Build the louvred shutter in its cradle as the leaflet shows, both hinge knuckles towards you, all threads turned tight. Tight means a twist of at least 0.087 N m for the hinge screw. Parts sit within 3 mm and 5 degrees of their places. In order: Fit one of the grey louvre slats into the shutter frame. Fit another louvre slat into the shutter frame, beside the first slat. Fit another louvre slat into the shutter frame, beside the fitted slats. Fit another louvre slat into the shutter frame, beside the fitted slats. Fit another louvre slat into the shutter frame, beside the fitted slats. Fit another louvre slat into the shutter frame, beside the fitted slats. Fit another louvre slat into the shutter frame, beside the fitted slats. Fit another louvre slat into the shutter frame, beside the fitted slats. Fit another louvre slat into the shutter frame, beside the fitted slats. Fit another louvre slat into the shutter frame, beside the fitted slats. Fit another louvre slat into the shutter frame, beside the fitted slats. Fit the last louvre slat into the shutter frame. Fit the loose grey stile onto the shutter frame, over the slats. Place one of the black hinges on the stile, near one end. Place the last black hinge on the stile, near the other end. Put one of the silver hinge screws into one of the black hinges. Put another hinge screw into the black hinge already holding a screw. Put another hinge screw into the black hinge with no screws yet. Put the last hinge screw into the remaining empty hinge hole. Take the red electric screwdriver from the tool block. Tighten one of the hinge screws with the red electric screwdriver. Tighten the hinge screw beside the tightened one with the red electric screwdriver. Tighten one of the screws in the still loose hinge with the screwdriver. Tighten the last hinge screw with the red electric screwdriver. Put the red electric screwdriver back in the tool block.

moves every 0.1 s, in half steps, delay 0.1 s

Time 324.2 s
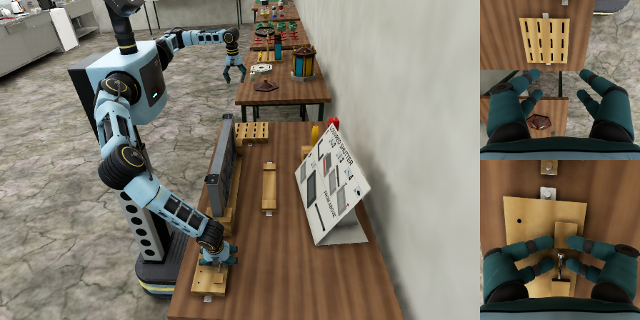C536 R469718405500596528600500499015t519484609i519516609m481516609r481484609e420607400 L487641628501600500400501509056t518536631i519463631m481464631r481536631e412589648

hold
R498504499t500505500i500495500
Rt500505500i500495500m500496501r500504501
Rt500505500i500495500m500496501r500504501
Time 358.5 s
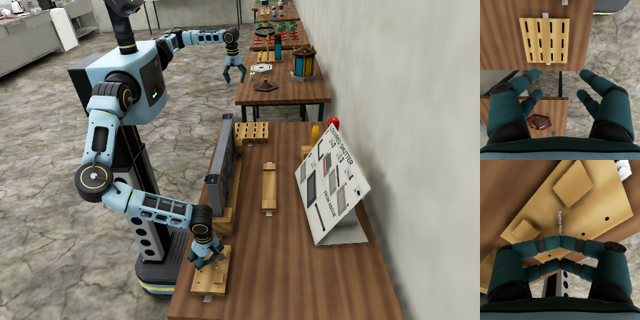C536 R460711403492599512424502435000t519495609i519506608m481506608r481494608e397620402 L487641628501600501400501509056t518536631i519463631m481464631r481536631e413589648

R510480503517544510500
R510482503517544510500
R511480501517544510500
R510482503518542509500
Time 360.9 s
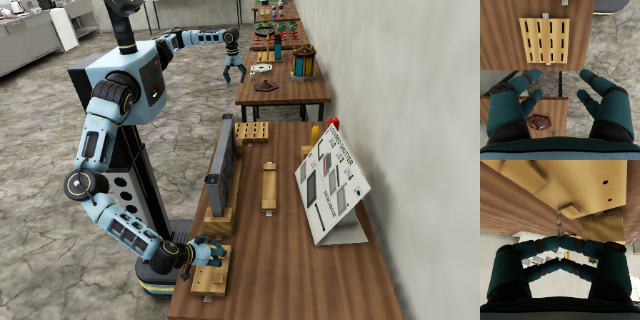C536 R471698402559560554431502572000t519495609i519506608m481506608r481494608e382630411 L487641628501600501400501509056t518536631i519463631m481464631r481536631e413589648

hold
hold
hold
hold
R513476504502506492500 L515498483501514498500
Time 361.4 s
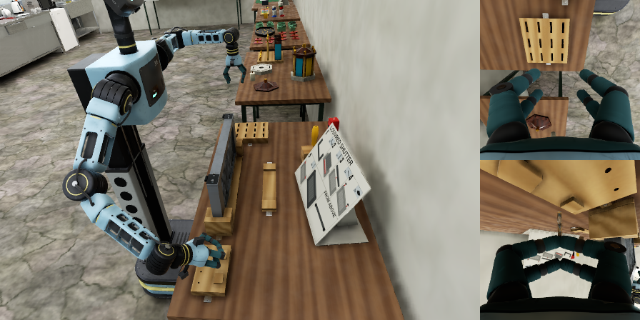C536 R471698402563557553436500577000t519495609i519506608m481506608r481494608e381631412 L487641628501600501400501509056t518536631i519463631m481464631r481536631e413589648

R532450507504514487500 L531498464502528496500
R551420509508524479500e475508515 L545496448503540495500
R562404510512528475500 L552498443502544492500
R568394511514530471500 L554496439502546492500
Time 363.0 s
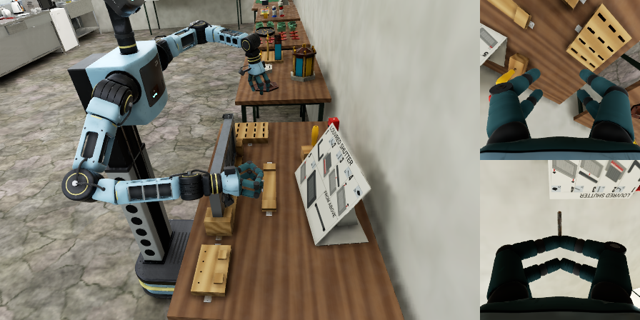C536 R512639422598506517483500599000t519495609i519506608m481506608r481494608e381630411 L518641588516599497454510588056t518536631i519463631m481464631r481536631e447581636

R512482632501482498500 L528504423501546489500
R507486632500482500500 L523506425500546491500
R508488630500482500500 L521506424502546492500e541494460
R507488632498482499500 L519508423502546492500
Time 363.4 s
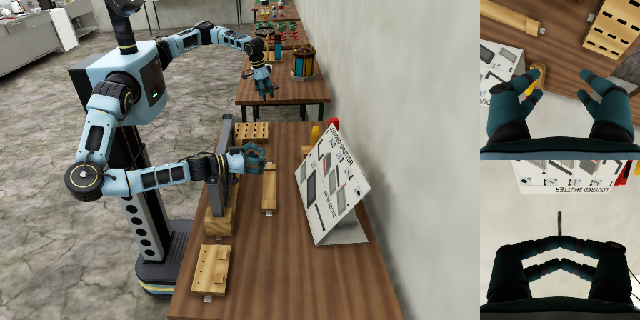C536 R515635444596505526474500597000t519495609i519506608m481506608r481494608e391618401 L524642575519598493481510598056t518536631i519463631m481464631r481536631e455581630

R507488632498482499500 L519508423502546492500
R508488630498482499500 L518508422502546492500
R505488627500484500500 L518508422502548492500
R503492613500498500500 L518508420502548492500
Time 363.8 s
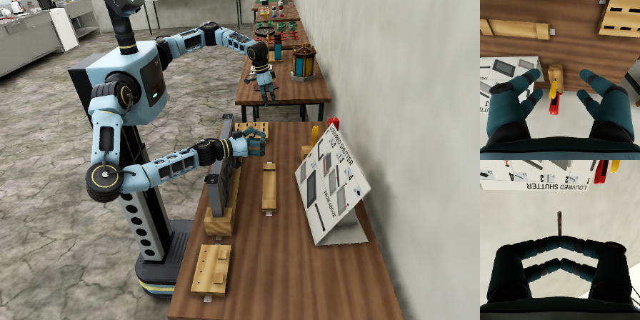C536 R517633466594504534466500594000t519495609i519506608m481506608r481494608e403620402 L527644561521597489509509599056t518536631i519463631m481464631r481536631e461580622

R501494596499514497500 L518508420502548492500
R498496583499528497500 L518508422502546492500
R495496575499538497500e549578583 L519508423502546492500e531504444
R494498573499542497500e546582602 L519508423502546492500
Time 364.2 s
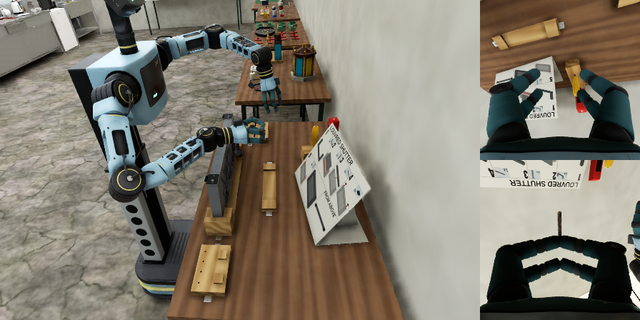C536 R517632482597502526474500597000t519495609i519506608m481506608r481494608e412629410 L531645547521596485537507593056t518536631i519463631m481464631r481536631e468582614

R494498573500544496500e543580618 L519508423502546492500
R495498571502544496500e538570629 L518508422502546492500
R494498564502542496500 L518508422503546490500
R494498544501528498500 L517506424501544489500
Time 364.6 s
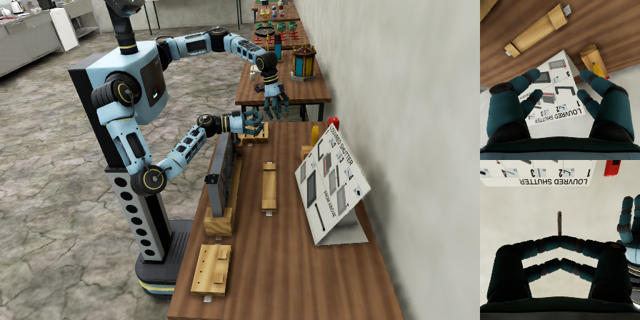C536 R517632494600500500500500600000t519495609i519506609m481506608r481494608e419643428 L535647534520596480561503579056t518536631i519463631m481464631r481536631e473583603

L515506432500540491500
R496498505500504500500 L509504453500526496500
R496500498 L503502475501514498500
L499500493501504498500
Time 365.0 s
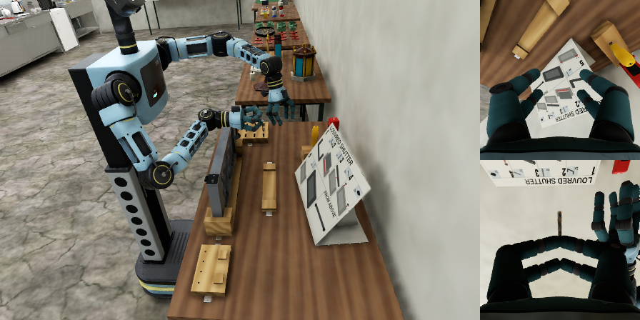C536 R517632498600500491509500600000t519495609i519506609m481506608r481494608e422647439 L537648523519595476577501564056t518536631i519463631m481464631r481536631e476585593

hold
hold
hold
hold
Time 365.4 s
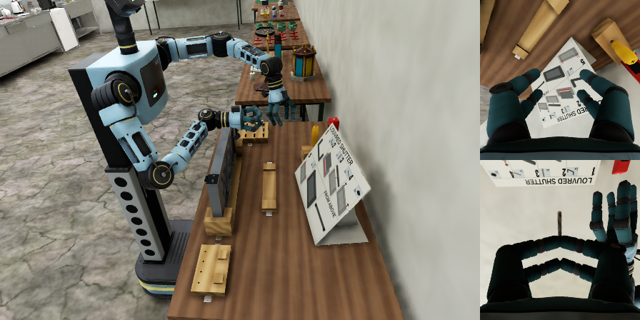C536 R517632498600500491509500600000t519495609i519506609m481506608r481494608e422647439 L538648523520595476577500564056t518536631i519463631m481464631r481536631e476586593

hold
L497496501
hold
hold
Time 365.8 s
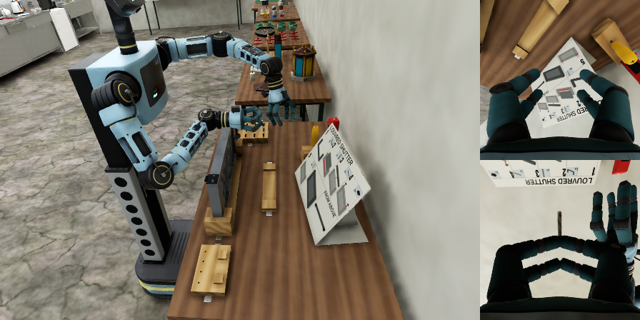C536 R517632498600500491509500600000t519495609i519506609m481506608r481494608e422647439 L538648523520595476577500564056t518536631i519463631m481464631r481536631e476586593

hold
hold
L498500499 B497505500
B492514500
B486524500
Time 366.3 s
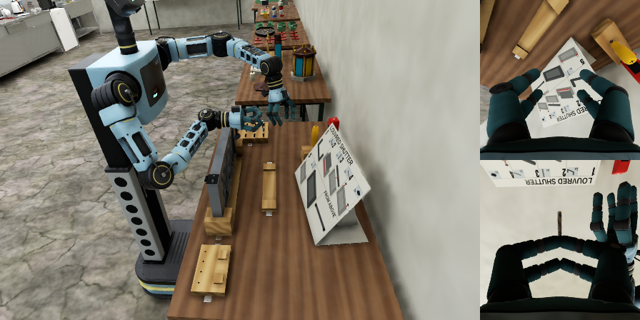C536 R516633498600500491509500600000t519495609i519506609m481506608r481494608e421647442 L537648523520595477577500564056t518536631i519463631m481464631r481536631e475586595

B480534500
B475542501
B470550500
B467555500
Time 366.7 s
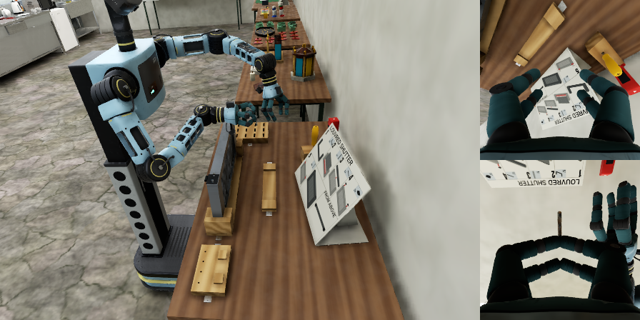C536 R510632511600500491509500600000t519495609i519506609m481506608r481494608e415647453 L531648537520595477577500564056t518536631i519463631m481464631r481536631e469586607

B465559500
B465560501
B465560501
B466558500
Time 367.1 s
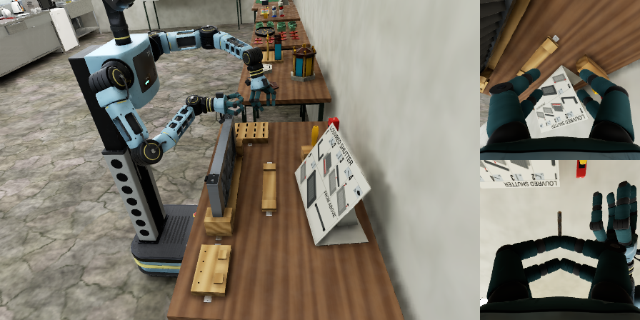C536 R498632537600500491509500600000t519495609i519506609m481506608r481494608e403647478 L519648562520595476577500564056t518536631i519463631m481464631r481536631e457586631

B467554500
B471549500
B475542500
B480534500
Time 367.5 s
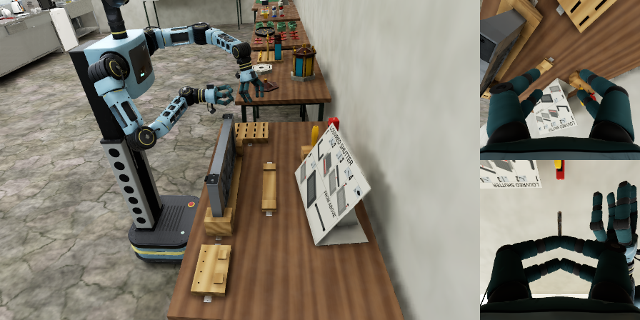C536 R487632561600500491509500600000t519495609i519506609m481506608r481494608e392647502 L508648586520595476577500564056t518536631i519463631m481464631r481536631e446586655

B485525500
B491515500
hold
hold
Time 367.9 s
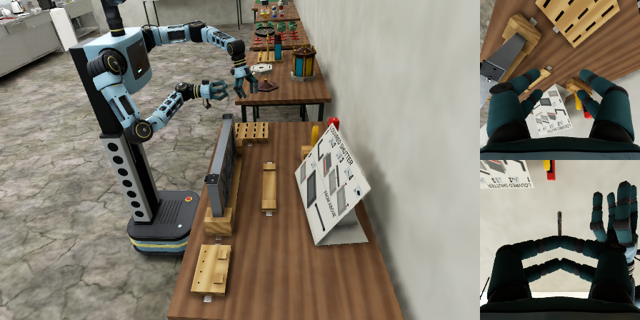C536 R481632573600500491509501600000t519495609i519506609m481506608r481494608e386647513 L502648598520595476577500564056t518536631i519463631m481464631r481536631e440586667

hold
hold
hold
hold
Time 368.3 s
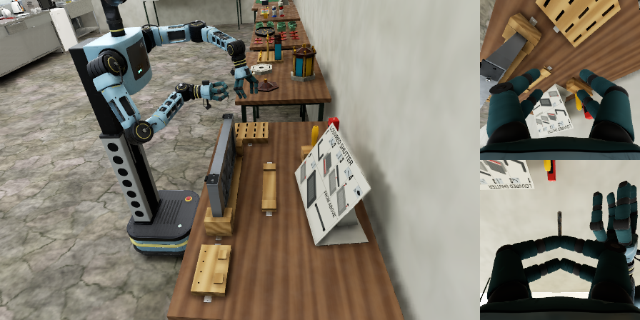C536 R482633571600500491509500600000t519495609i519506609m481506608r481494608e387647513 L503648597520595477577500564056t518536631i519463631m481464631r481536631e440586667

hold
hold
hold
hold
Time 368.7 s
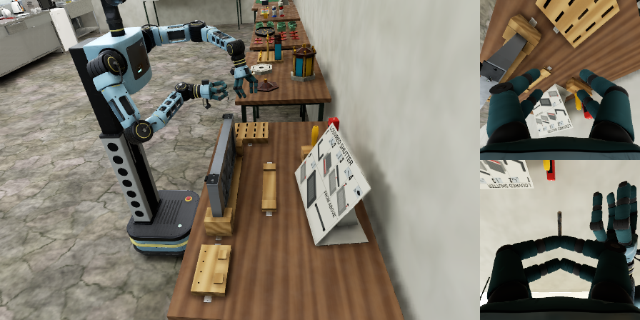C536 R481632572600500491509500600000t519495609i519506609m481506608r481494608e386647513 L502648597520595476577500564056t518536631i519463631m481464631r481536631e440586667

L497498501
hold
R497500501
R496518498
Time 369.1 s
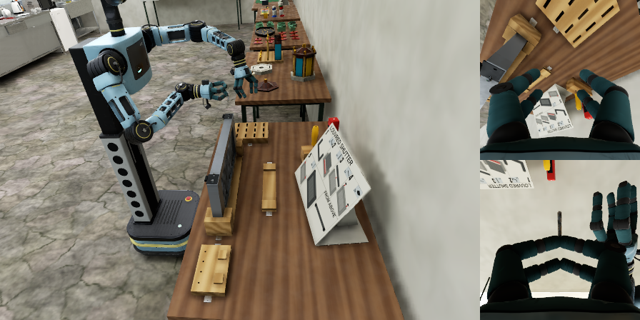C536 R481632572600500491509500600000t519495609i519506609m481506608r481494608e386647513 L502648597520595476577500564056t518536631i519463631m481464631r481536631e440586667

R494542495
R492564494
R491570496
R493566497
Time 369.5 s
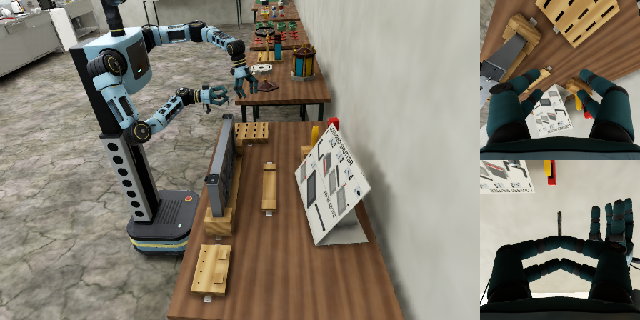C536 R480641571600500491509500600000t519495609i519506609m481506608r481494608e384648513 L502648597520595476577500564056t518536631i519463631m481464631r481536631e440586667

R496554498
R496536498
Ri501497498
R497506501
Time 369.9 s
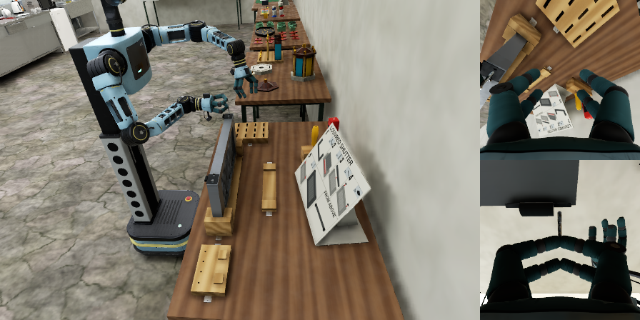C536 R480648571600500491509500600000t519495609i519506609m481506608r481494608e382648513 L502648597520595476577500564056t518536631i519463631m481464631r481536631e440586667

hold
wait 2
R499500502
R499502502
R499504502
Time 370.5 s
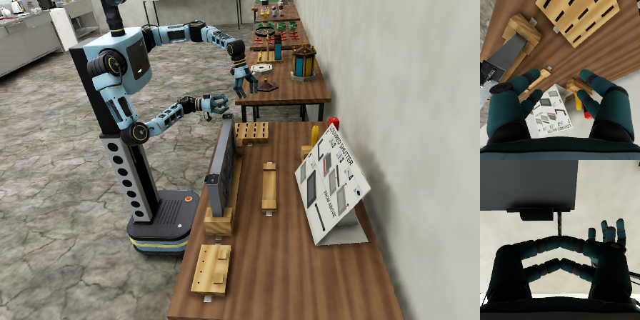C536 R480649571600500491509500600000t519495609i519506608m481506608r481494608e382648513 L502648597520595476577500564056t518536631i519463631m481464631r481536631e440586667

hold
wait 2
R497500501
hold
R496502500
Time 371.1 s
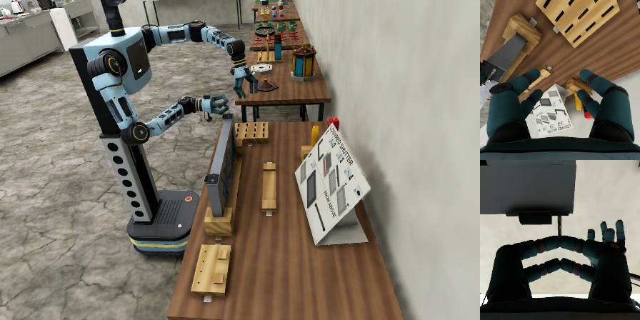C536 R480650572600500491509500600000t519495609i519506608m481506608r481494608e382648513 L502648597520595476577500564056t518536631i519463631m481464631r481536631e440586667

R496504500
hold
R498506499
R500506500
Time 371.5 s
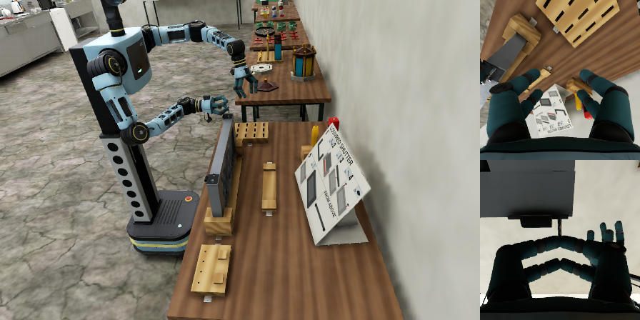C536 R480651572600500491509500600000t519495609i519506608m481506608r481494608e382648514 L502648597520595476577500564056t518536631i519463631m481464631r481536631e440586667

R500506500
hold
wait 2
R496502500i501497498
R496506500i501497497
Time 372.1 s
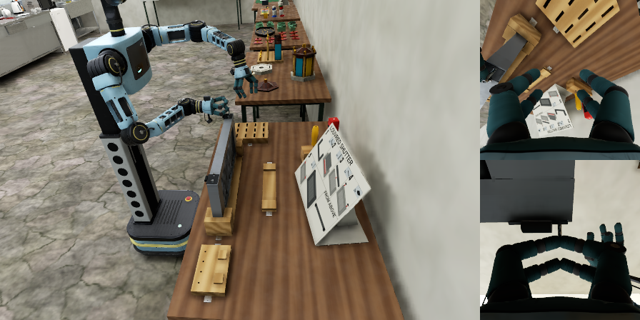C536 R480652572600500491509500600000t519495609i519506608m481506608r481494608e382649514 L502648597520595476577500564056t518536631i519463631m481464631r481536631e440586667

R496508498i501497497
R498508499i501497498
R498506499
R497506501i501497498
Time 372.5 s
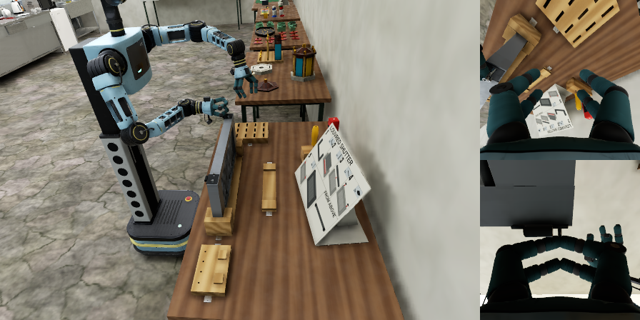C536 R480653572600500491509500600000t519495608i519506608m481506608r481494608e382649514 L502648597520595476577500564056t518536631i519463631m481464631r481536631e440586667

hold
hold
hold
R498498499t500501499i501498498m500497499r500503499
Rt500501500i500499500m500499500r500501500
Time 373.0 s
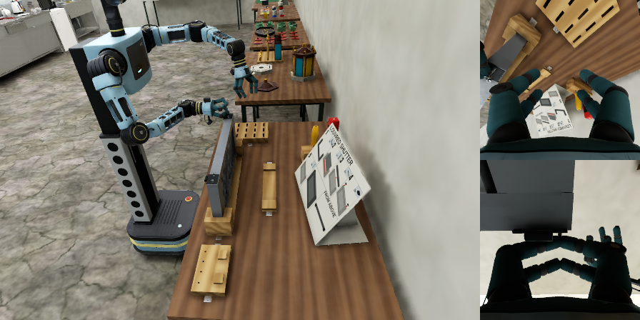C536 R480654572600500491509500600000t519495609i519506608m481506608r481494608e381649514 L502648597520595476577500564056t518536631i519463631m481464631r481536631e440586667

Rt500499500i500501500m500501500r500499500
Rt500496500i500504500m500503500r500497500
Rt500494500i500506500m500505499r500495499
Rt500492500i500508500m500507500r500493500
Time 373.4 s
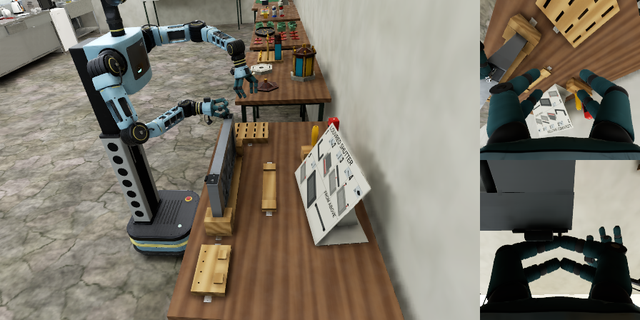C536 R480654572600500491509500600000t519493609i519507609m481508609r481492608e381649514 L502648597520595476577500564056t518536631i519463631m481464631r481536631e440586667

hold
Rr500496501
hold
hold
